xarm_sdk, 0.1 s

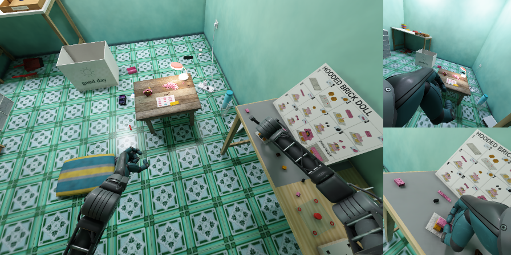R 505 -480 778, 0 1 -100, 31 -95 -1, 0, tips 18 35 106, 19 55 105, 6 43 73, -10 40 65. L 468 119 922, 31 -68 -67, -91 -42 1, 13, tips 18 -27 107, 17 -67 107, 6 -44 74, -10 -40 66. Base. Head -13 60. Camera 225 -16 1515, 49 -11 -87, -23 -97 0
right.set_servo_cartesian([504.5, -479.7, 778.2, -179.5, 0.0, 17.8])
right.set_gripper_position(0)
right.move_thumb(17.6, 34.6, 105.6)
right.move_index(19.1, 54.8, 105.2)
right.move_middle(6.4, 43.2, 73.2)
right.move_ring(-9.8, 40.4, 65.0)
left.set_servo_cartesian([468.4, 119.1, 922.2, 179.2, -48.0, -64.4])
left.set_gripper_position(114)
left.move_thumb(17.7, -27.2, 106.6)
left.move_index(17.3, -66.5, 107.4)
left.move_middle(6.1, -43.6, 73.9)
left.move_ring(-9.8, -40.5, 66.1)
base.move(0.0, 0.0, 0.0)
head.move(-13.0, 60.1)

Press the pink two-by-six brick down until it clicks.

right.set_servo_cartesian([499.3, -475.5, 766.2, -179.4, 0.2, 17.9])
right.move_thumb(18.6, 40.6, 103.6)
right.move_index(20.1, 50.8, 105.2)
right.move_middle(6.4, 43.2, 70.2)
right.move_ring(-9.8, 40.4, 62.0)
left.set_servo_cartesian([467.5, 120.1, 921.8, 179.2, -47.9, -64.3])
left.set_gripper_position(113)
left.move_index(17.0, -66.2, 107.3)
left.move_middle(5.8, -43.1, 73.5)
left.move_ring(-9.8, -40.5, 66.2)
base.move(0.0, 0.1, 0.0)
